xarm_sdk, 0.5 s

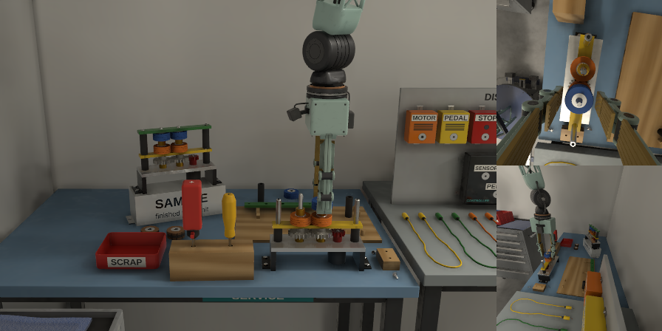R 680 129 139, 0 0 -100, 87 -49 0, 61. Camera -236 840 563, 84 -47 -29, -49 -87 0
arm.set_servo_cartesian([680.4, 128.9, 139.2, -179.9, 0.0, 60.6])
arm.set_gripper_position(296)

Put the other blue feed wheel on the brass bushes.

arm.set_servo_cartesian([703.2, 118.1, 196.9, -180.0, 0.0, 60.6])
arm.set_gripper_position(334)
